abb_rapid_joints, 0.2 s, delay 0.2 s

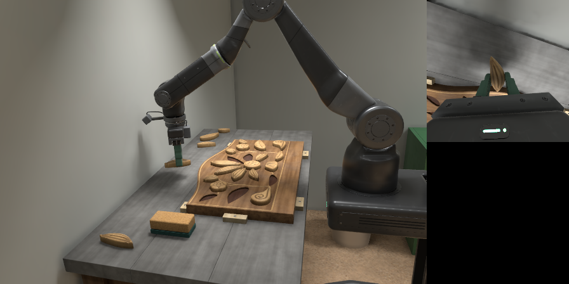R joints -8 48 74 0 58 -13, 632 13 862, 0 0 -100, 36 -93 0, 31. Torso joints 412. Base. Camera 213 954 1259, 29 -90 -32, -96 -28 -7
MoveAbsJ [-7.9,47.9,73.9,-0.3,57.9,-13.0], vmax, fine, tool0;
g_MoveTo 30.7;
Set_torso [412.0];
Set_base [0.0,0.0,0.0];

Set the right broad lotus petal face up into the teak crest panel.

MoveAbsJ [-3.2,40.1,87.1,0.2,52.8,-45.8], vmax, fine, tool0;
g_MoveTo 22.2;
Set_base [0.0,0.2,0.0];
